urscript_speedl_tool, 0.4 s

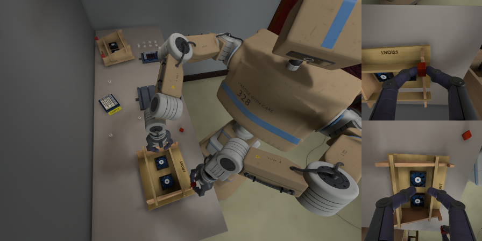R -58 679 271, 2 100 0, 95 -2 33, 21, tips 0 -19 146, 0 19 146. L 84 716 132, -23 97 -5, 30 2 -95, 10, tips 0 14 145, 0 -13 146. Base. Camera 841, 4 85 52, 100 -4 0

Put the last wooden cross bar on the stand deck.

speedl(in_tool([-0.002, -0.001, -0.001, 0.00, 0.00, 0.00]), a=5) # right
rq_move(211) # right
set_thumb([0.000, 0.000, 0.000]) # right
set_index([0.000, 0.000, 0.000]) # right
speedl(in_tool([0.003, -0.001, 0.022, 0.00, 0.00, -0.03]), a=5) # left
rq_move(255) # left
set_thumb([0.000, 0.000, 0.000]) # left
set_index([0.000, 0.000, 0.000]) # left
set_base([0.000, 0.000, 0.000])
